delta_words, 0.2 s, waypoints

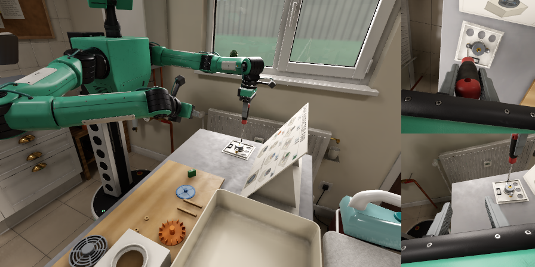R -37 291 719, 39 46 80, 90 0 -44, 56. L 216 341 852, 0 100 0, -44 0 -90, 33. Base. Camera 525, 1 47 88, 100 -3 0

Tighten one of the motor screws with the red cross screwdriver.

R right 0 tipaway 0 L right 1 near 1 ccw 27 close 33 B500500500
